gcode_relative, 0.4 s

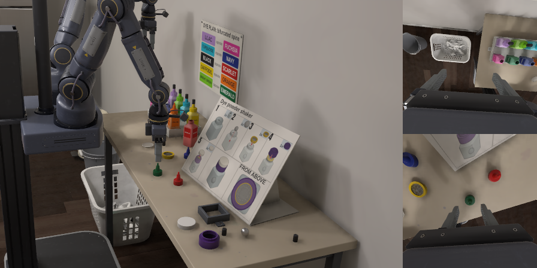R 296 -408 917, 0 0 -100, -27 -96 0, 52. L 494 358 1153, 0 0 -100, 0 -100 0, 110. Base. Camera -199 -1847 1582, 39 85 -36, 92 -39 6

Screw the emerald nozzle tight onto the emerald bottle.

T1 G91 G1 X0.7 Y-0.4 Z-37.6
